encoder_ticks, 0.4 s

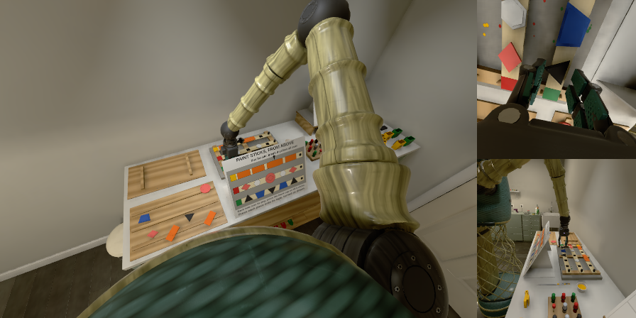R joints 118 28 18 108 -71 -31 -33, 679 -274 73, 0 1 -100, -100 9 0, 46. Torso joints 825. Base. Head -27 50. Camera 119 -35 819, 58 -29 -76, -45 -89 0
3391,2371,2257,3274,1239,1697,1669,46,825,0,0,2048,1741,2614

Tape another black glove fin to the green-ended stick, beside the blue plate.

3395,2377,2250,3278,1236,1700,1666,46,825,0,0,2048,1741,2614
